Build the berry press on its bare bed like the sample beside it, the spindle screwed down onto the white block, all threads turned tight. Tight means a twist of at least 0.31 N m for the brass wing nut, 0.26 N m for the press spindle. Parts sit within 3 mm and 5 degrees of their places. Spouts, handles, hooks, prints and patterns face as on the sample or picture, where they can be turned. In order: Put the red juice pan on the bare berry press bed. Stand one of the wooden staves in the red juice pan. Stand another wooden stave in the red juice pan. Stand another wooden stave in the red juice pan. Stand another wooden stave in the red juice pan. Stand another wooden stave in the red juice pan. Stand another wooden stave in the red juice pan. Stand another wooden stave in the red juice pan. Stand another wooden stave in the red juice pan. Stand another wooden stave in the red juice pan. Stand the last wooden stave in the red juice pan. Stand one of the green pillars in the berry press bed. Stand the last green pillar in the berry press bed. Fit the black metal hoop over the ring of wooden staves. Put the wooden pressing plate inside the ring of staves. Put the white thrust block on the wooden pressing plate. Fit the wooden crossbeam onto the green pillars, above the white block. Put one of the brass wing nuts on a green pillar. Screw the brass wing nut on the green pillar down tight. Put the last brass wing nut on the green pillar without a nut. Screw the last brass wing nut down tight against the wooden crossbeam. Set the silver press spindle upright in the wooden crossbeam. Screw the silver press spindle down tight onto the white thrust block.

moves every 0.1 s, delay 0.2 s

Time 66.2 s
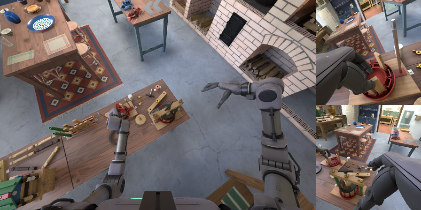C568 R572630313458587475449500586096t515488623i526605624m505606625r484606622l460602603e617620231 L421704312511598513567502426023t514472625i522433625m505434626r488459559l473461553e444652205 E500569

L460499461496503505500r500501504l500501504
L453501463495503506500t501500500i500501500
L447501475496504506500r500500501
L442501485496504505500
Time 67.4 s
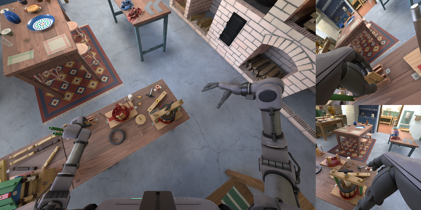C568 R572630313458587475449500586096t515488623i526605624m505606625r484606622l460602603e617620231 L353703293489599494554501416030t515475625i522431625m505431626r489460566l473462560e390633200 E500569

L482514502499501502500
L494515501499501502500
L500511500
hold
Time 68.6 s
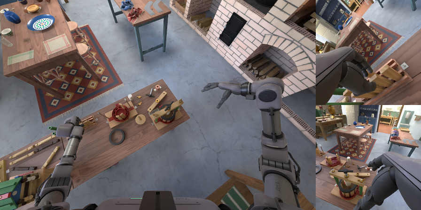C568 R572630313458587475449500586096t515488623i526605624m505606625r484606622l460602603e617620231 L340713294485599492550501413019t515470625i522435625m505436626r489460566l473462560e392635210 E500569

L500507500t500495500i499505500m500506500
L500504500t500495500i499505500m500506500
L500502501t500500499i499506500m500501500
Lt500494498i500502499m500503498
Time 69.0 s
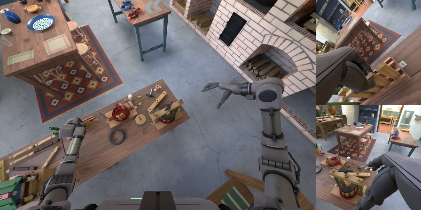C568 R572630313458587475449500586096t515488623i526605624m505606625r484606622l460602603e617620231 L340717295485599492550501413009t515466625i522441626m505443626r489460566l473462560e394637212 E500569

Lt501485495i500505497m500506496r500500498l500500498
Lt502478492i499507496m500509495r500500497
L500499499t503478492i499509496m500510495l500500497
L500490499r500500497
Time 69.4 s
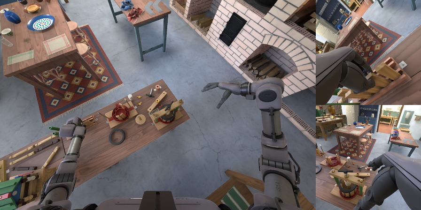C568 R572630313458587475449500586096t515488623i526605624m505606625r484606622l460602603e617620231 L340717295485599492550501413007t515465624i521442625m505444625r489460565l473462559e394637212 E500569

L500479500t503480493r500500497l500500498
L499464501l500500498
L499452500r500500497l500500498
L499442500
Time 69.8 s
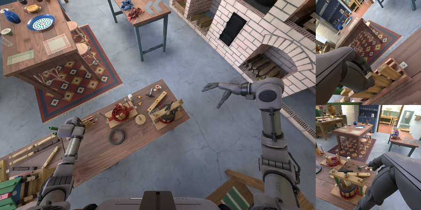C568 R572630313458587475449500586096t515488623i526605624m505606625r484606622l460602603e617620231 L340711295485599492550501413006t515464624i521442625m505444625r489460561l473462556e389633207 E500569

L500438500r500499497l500499498
L504440503499501500500
L509445507499502500500
L518459512499506499500r500499499l500499498
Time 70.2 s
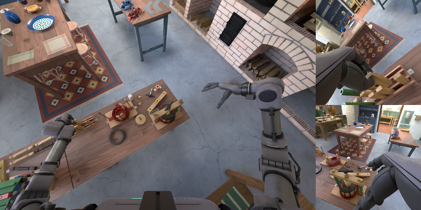C568 R572630313458587475449500586096t515488623i526605624m505606625r484606622l460602603e617620231 L340686295484598492549501413006t515464624i521442625m505444625r488459558l473462554e373615199 E500569

L527471518500512499500
L536486524500517499500
L544496530500520500500
L550504533500522500500
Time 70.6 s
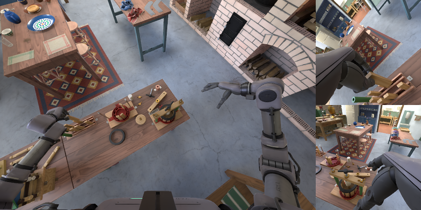C568 R572630313458587475449500586096t515488623i526605624m505606625r484606622l460602603e617620231 L349670301483598494538501407006t515464624i521442625m505444625r488458556l472461551e368607201 E500569

L553508534500523500500
L556510528500524500500
L558510520500524499500
L556510505500523499500
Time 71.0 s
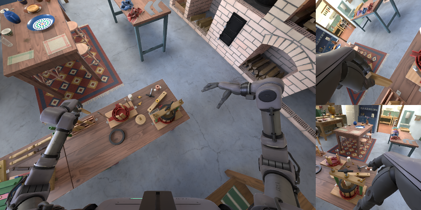C568 R572630313458587475449500586096t515488623i526605624m505606625r484606622l460602603e617620231 L371672315483598499506500400006t515464624i521442625m505444625r488458556l472461551e386630211 E500569

L552509492501521500500
L545514482500520500500
L537521478500518500500
L527532481500514500500
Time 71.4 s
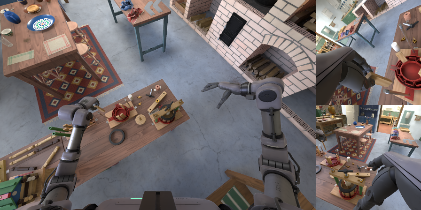C568 R572630313458587475449500586096t515488623i526605624m505606625r484606622l460602603e617620231 L394676316483598505473501404006t515464624i521442625m505444625r488458556l472461551e398639209 E500569

L519543486500510499500
L511548492500506499500
L504546496
L500534499
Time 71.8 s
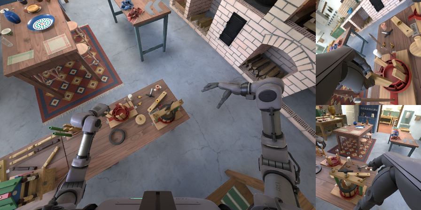C568 R572630313458587475449500586096t515488623i526605624m505606625r484606622l460602603e617620231 L406691309485599508455501411006t515464624i521442625m505444625r488458556l472461551e408644204 E500569

L500522500
L500510500
L500503500
hold
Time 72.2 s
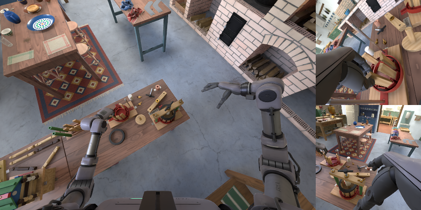C568 R572630313458587475449500586096t515488623i526605624m505606625r484606622l460602603e617620231 L406705308485599508454501411006t515464624i521442625m505444625r488458556l472461551e412646205 E500569

hold
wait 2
L500500503500502500500
L500501505500504500500
L500501506500504500500
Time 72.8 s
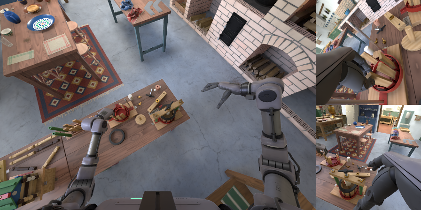C568 R572630313458587475449500586096t515488623i526605624m505606625r484606622l460602603e617620231 L406705309485599509453501412006t515464624i521442625m505444625r488458556l472461551e412646205 E500569

L499502504500503500500
L500502501
L500503500
L500505500
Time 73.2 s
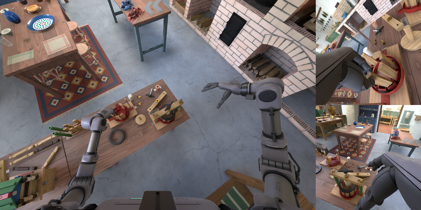C568 R572630313458587475449500586096t515488623i526605624m505606625r484606622l460602603e617620231 L406706310486599509449501414006t515464624i521442625m505444625r488458556l472461551e411646208 E500569

L500506500
L500506500
L500505500
L500505500
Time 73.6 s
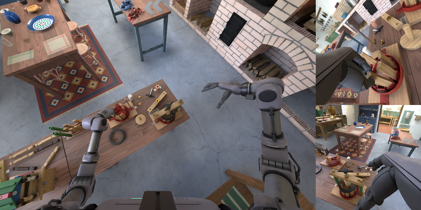C568 R572630313458587475449500586096t515488623i526605624m505606625r484606622l460602603e617620231 L406708310486599509449501414006t515464624i521442625m505444625r488458556l472461551e412646208 E500569

L500506500
L500506500
L500505500
L500504500
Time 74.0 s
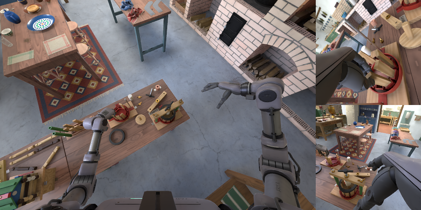C568 R572630313458587475449500586096t515488623i526605624m505606625r484606622l460602603e617620231 L406710310486599509449501414006t515464624i521442625m505444625r488458556l472461551e413646209 E500569

L500503500
hold
hold
L500500499t502484494i499508497m500508496r500499499l500499500
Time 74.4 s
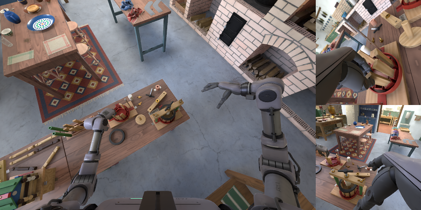C568 R572630313458587475449500586096t515488623i526605624m505606625r484606622l460602603e617620231 L406711311486599509449501414006t515464624i521442625m505444625r488458556l472461551e414647209 E500569

Lt501494498i500503499m500503499r500499500
L500500500t500501500i500499500m500499500r500501500l500501500
Lr500501501l500501500
Li500499500m500499500
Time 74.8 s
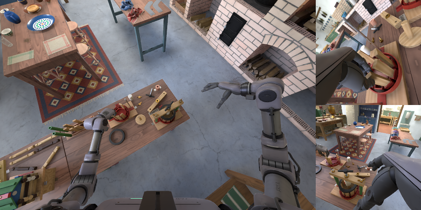C568 R572630313458587475449500586096t515488623i526605624m505606625r484606622l460602603e617620231 L406711310486599509449501414008t515465624i521441625m505443626r488457556l472460551e413647209 E500569

L500498500t500501500i500499500m500499500
L500490500t500502500i500497500m500497500
L500480499500499500500t500507500i501494500m500493500r500501502l500500502
L498467498500495501500t500509500i501491500m500490500r500501505l500501505
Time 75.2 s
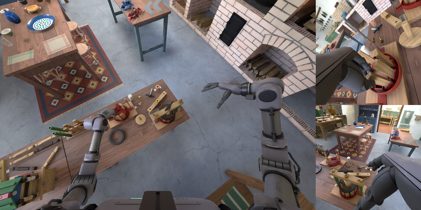C568 R572630313458587475449500586096t515488623i526605624m505606625r484606622l460602603e617620231 L406710310486599509449501414011t515466625i522439625m505441626r488458557l472461551e413646209 E500569

L496459495499491502500r500501505
L491463487499489502500i500497500r500501506l500501505
L486472479499488502500r500501505l500501504
L477485468499487502500
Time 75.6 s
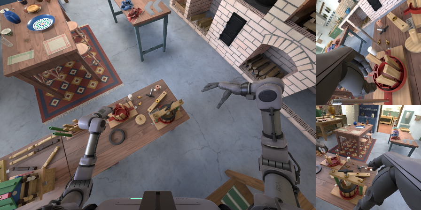C568 R572630313458587475449500586096t515488623i526605624m505606625r484606622l460602603e617620231 L404694308483598507460499409029t515475625i522431625m505431626r489460562l473462556e408644203 E500569

L470496463500486503500
L461504461500484503500
L454509465500483503500
L445512474499482503500
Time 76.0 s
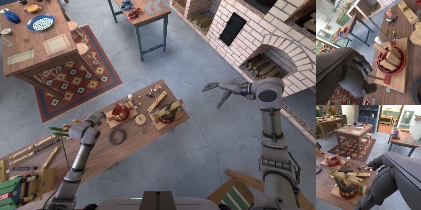C568 R572630313458587475449500586096t515488623i526605624m505606625r484606622l460602603e617620231 L391691292478598502480498402029t515475625i522431625m505431626r489460566l473463559e395634188 E500569

L441512484499482503500
L439511494500482503500
L438511499500482504500
L438510501499482504500
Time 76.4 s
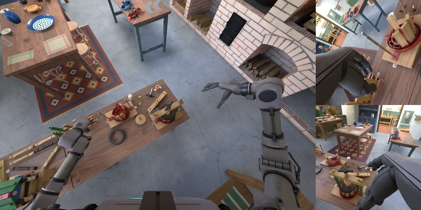C568 R572630313458587475449500586096t515488623i526605624m505606625r484606622l460602603e617620231 L366696284474597495507497400029t515475625i522431625m505431626r489460566l473463559e383623185 E500569

L438511502499482504500
L439511503500483504500
L442511503500483503500
L453513502500486503500
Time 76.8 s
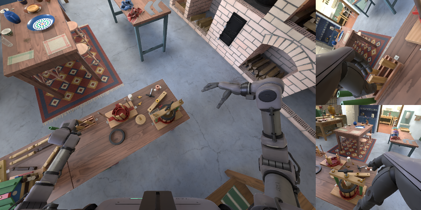C568 R572630313458587475449500586096t515488623i526605624m505606625r484606622l460602603e617620231 L339700285472595487533497406029t515475625i522431625m505431626r489460566l473463559e381624195 E500569

L466516501500489503500
L483519501499493502500
L495517502499497501500
L501511501
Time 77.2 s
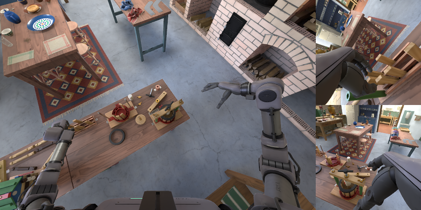C568 R572630313458587475449500586096t515488623i526605624m505606625r484606622l460602603e617620231 L323706285472594482548498412029t515475625i522431625m505431626r489460566l473463559e385629206 E500569

L501504500
hold
hold
L500505500501500500500t500497500i500501500m500503500
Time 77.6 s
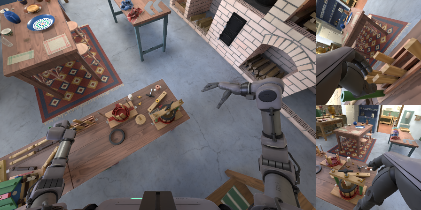C568 R572630313458587475449500586096t515488623i526605624m505606625r484606622l460602603e617620231 L323709285471594481549498413029t515475625i522431625m505431626r489460566l473463559e387631208 E500569

L500509500502500500500t500494500i500504500m500506500
L500512500
L500512501t500495500i500504500m500506499
L500511501t500496500i500504500m500506499
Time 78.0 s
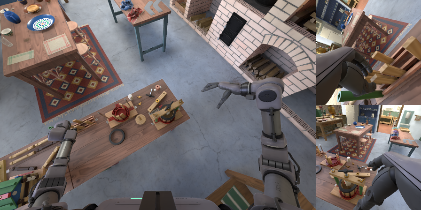C568 R572630313458587475449500586096t515488623i526605624m505606625r484606622l460602603e617620231 L323712285471594483549499413021t515471625i522434625m505436626r489460566l473463559e388632210 E500569

L500509500t500495500i500504500m500506500
L500507500t500495500i500505500m500505500
L501505500t500495500i500505500m500505500
Lt500500499i500505500m500500499
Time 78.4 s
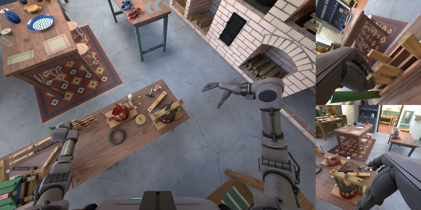C568 R572630313458587475449500586096t515488623i526605624m505606625r484606622l460602603e617620231 L323717285471594483548499413010t515466625i522439625m505442626r489460566l473463559e391634213 E500569

Li500505500
Lt501493498i500502499m500503499
Lt502484496i500504498m500507498r500499498l500499498
L500499500t502477492i499507496m500510496r500500497l500500497
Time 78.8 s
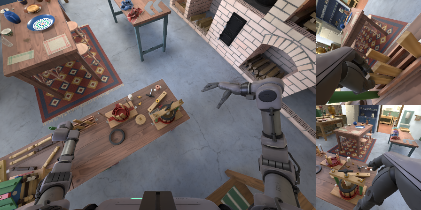C568 R572630313458587475449500586096t515488623i526605624m505606625r484606622l460602603e617620231 L323717285471594483548499413009t515467624i521443626m505443625r489460566l473463559e391634214 E500569

L499491500i499509496m500510495
L499480500m500511495r500500497l500500498
L497466501498501501500t502481493i499510497r500500497l500500498
L498456502495501502500l500500498
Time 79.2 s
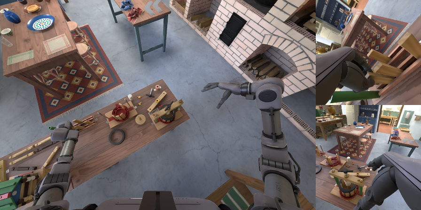C568 R572630313458587475449500586096t515488623i526605624m505606625r484606622l460602603e617620231 L323713285471594483549499413006t515463624i521442625m505443625r489460563l473462556e389633210 E500569

L501452506491504502500r500500497l500500498
L506454510486508502500
L515462516484513502500i499510496r500499497l500499498
L525472522484517501500
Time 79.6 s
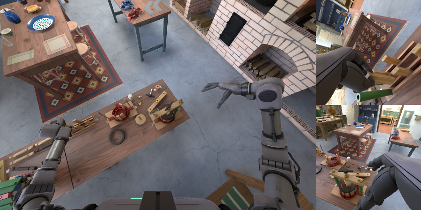C568 R572630313458587475449500586096t515488623i526605624m505606625r484606622l460602603e617620231 L323693287466590473543490410006t515463624i521442625m505443625r489460559l473462554e379624206 E500569

L536482528486522499500
L544488532488525497500r500499499l500499499
L550492533490527497500
L552495533493528496500
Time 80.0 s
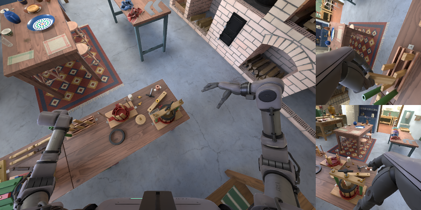C568 R572630313458587475449500586096t515488623i526605624m505606625r484606622l460602603e617620231 L337684298457584467514470406006t515464624i521442625m505443625r488459557l473461552e383627214 E500569

L551497530495528496500m500511494r500499499l500499499
L551497529497528496500
L553497528498528495500
L553497526499528495500
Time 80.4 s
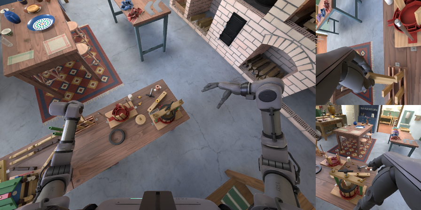C568 R572630313458587475449500586096t515488623i526605624m505606625r484606622l460602603e617620231 L360682312450584480472463412006t515464624i521442625m505444625r488457556l472460551e394635223 E500569

L554498523501529494500
L555499520502530494500
L554500516502530494500
L552501512502529493500
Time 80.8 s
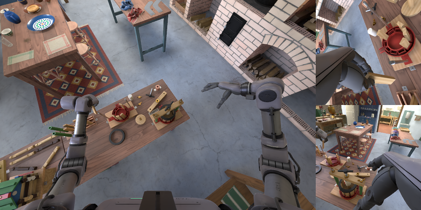C568 R572630313458587475449500586096t515488623i526605624m505606625r484606622l460602603e617620231 L384681323453588502434467432006t515464624i521442625m505444625r488457556l472460551e405640230 E500569

L550503508503529492500
L547506503503528492500
L545510498503528491500
L544515493502528489500
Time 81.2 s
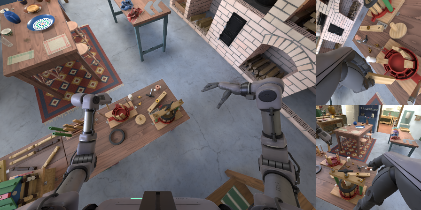C568 R572630313458587475449500586096t515488623i526605624m505606625r484606622l460602603e617620231 L407683328468592524409477466006t515464624i521442625m505444625r488457556l472460551e413642233 E500569

L538522487502525488500
L530527485501522488500
L520535485500517490500
L511536490500510493500
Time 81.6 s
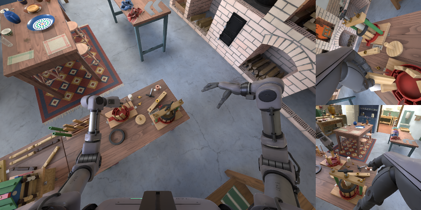C568 R572630313458587475449500586096t515488623i526605624m505606625r484606622l460602603e617620231 L425692324495594534400493504006t515464624i521442625m505444625r488457556l472460551e416644233 E500569

L504529494
L501519498500501499500
L499509499m500512494
L499503500
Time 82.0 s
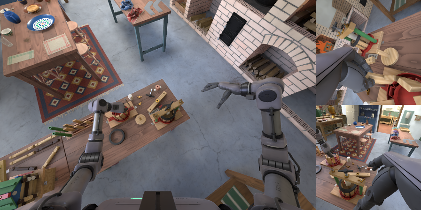C568 R572630313458587475449500586096t515488623i526605624m505606625r484606622l460602603e617620231 L428704321504594534401500513006t515464624i521442625m505444625r488457556l472460551e418644234 E500569

hold
hold
hold
L498500500500501500500
L496501501500502500500
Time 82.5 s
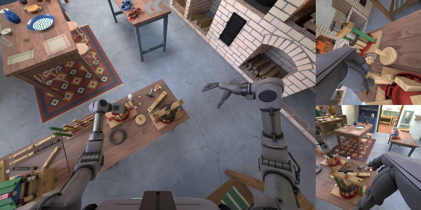C568 R572630313458587475449500586096t515488623i526605624m505606625r484606622l460602603e617620231 L428705321504594534401500513006t515464624i521442625m505444625r488457556l472460551e418644234 E500569

L494501501500502500500
L495501501500502500500
L497501501
L499503501
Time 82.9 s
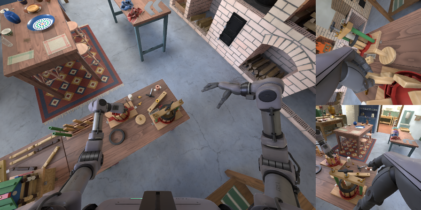C568 R572630313458587475449500586096t515488623i526605624m505606625r484606622l460602603e617620231 L426705321505594534401500516006t515464624i521442625m505444625r488457556l472460551e417643236 E500569

L500505500
L500505500
L500505500
L500506500
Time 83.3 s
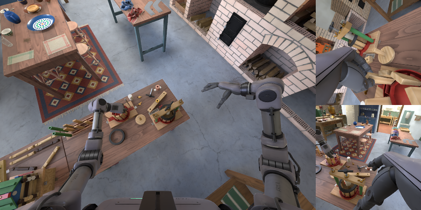C568 R572630313458587475449500586096t515488623i526605624m505606625r484606622l460602603e617620231 L426707321506594534401500516006t515464624i521442625m505444625r488457556l472460551e418643237 E500569

L500506499
L500505500
L500505500
L500506500
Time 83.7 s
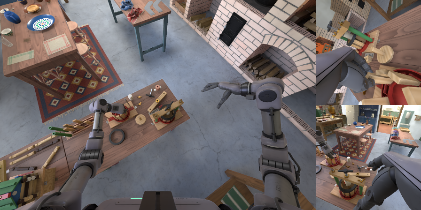C568 R572630313458587475449500586096t515488623i526605624m505606625r484606622l460602603e617620231 L426709321505594534401500516006t515464624i521442625m505444625r488457556l472460551e418643237 E500569

L500506500t502481494m500513493
hold
hold
hold
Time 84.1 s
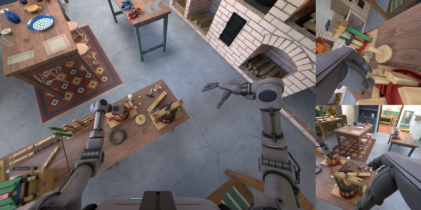C568 R572630313458587475449500586096t515488623i526605624m505606625r484606622l460602603e617620231 L426712321506594534401500516006t515464625i521442625m505444625r488457556l472460551e419643238 E500569

Lt502484495i499507498m500510495
L500499500t501494498i500503499m500504498
Lt500501500i500499500m500499500
hold
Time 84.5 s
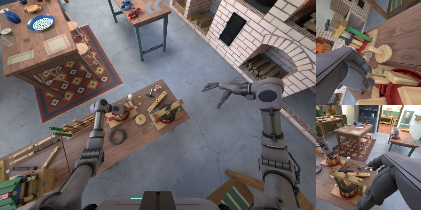C568 R572630313458587475449500586096t515488623i526605624m505606625r484606622l460602603e617620231 L426712321505594534401500516007t515464625i521442625m505444625r488457556l472460551e419643238 E500569

Li500499500m500499500
L500498500t500501500i500499500
L500490500500498500500t500502500i500498500m500498500
L500482500500496499500t500507499i501494500m500493499r500501502l500501502
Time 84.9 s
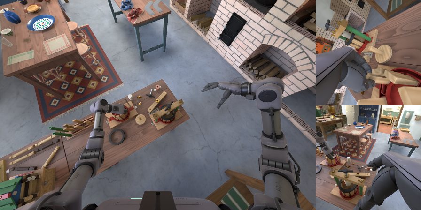C568 R572630313458587475449500586096t515488623i526605624m505606625r484606622l460602603e617620231 L426711321505594534401500516010t515466625i522440625m505442626r488457556l472460551e419643238 E500569

L500479499499489496500t500509499i501491500m500491500r500502506l500501504
L498479498499482493500i501492500m500492500r500502508l500501504
L496482495499476491500t500504500r500502506l500501505
L494485493498473490500i500499500m500498500r500501504l500501504
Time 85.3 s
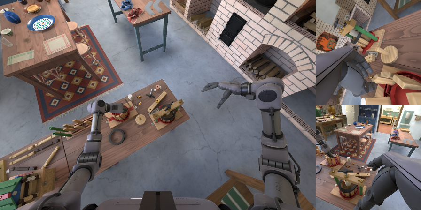C568 R572630313458587475449500586096t515488623i526605624m505606625r484606622l460602603e617620231 L426702321505594534400505500027t515474624i522432625m505433625r489459561l473461554e414644230 E500569

L492489490498472490500r500500503l500501504
L490494489499472490500
L489498487499471490500
L488500487499471489500
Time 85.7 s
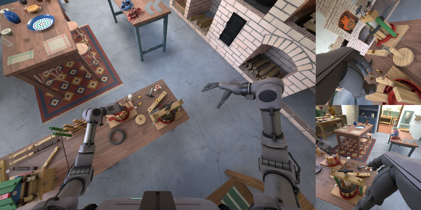C568 R572630313458587475449500586096t515488623i526605624m505606625r484606622l460602603e617620231 L422698317504594534410518460030t515476624i522431625m505431625r489460566l473462559e407644215 E500569

L488502487499472490500
L488504487499472490500
L489505487499471490500
L489505488499471490500
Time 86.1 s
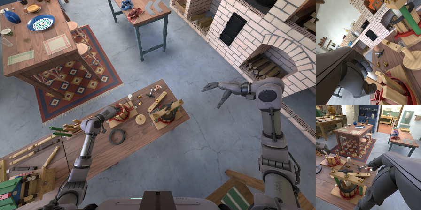C568 R572630313458587475449500586096t515488623i526605624m505606625r484606622l460602603e617620231 L417698312505594533440529426030t515476624i522431625m505431625r489460566l473462560e406643200 E500569

L489505488498471490500
L489505487498471491500
L489505488499471491500
L489506487498471490500
